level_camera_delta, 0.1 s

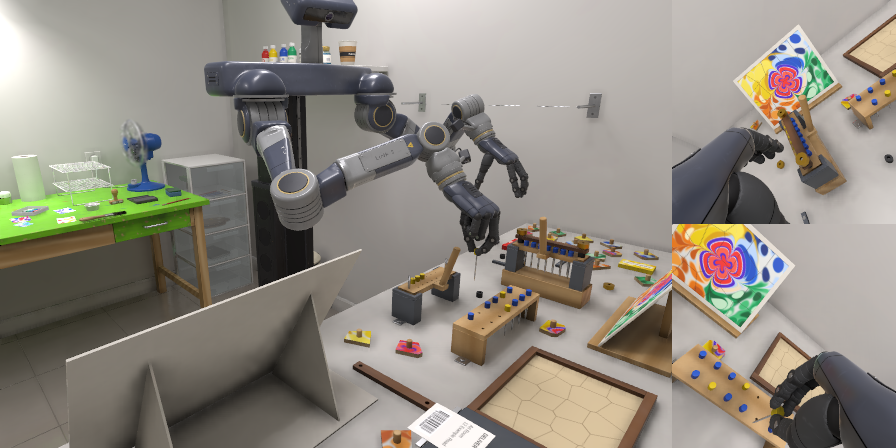R 287 312 842, 1 100 -1, 72 -1 -69, 3, tips 15 38 124, 24 55 125, 6 56 125, -10 41 57, -22 41 52. L 430 260 1145, 0 100 0, -71 0 70, 96, tips 15 12 123, 21 -106 124, 4 -106 125, -13 -107 122, -28 -104 102. Base. Camera 509, 0 29 96, 100 1 0

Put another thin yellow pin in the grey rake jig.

R468502541500500501497t500510496i498495498m500495498r499501499l500501499 L500500500 B500500500
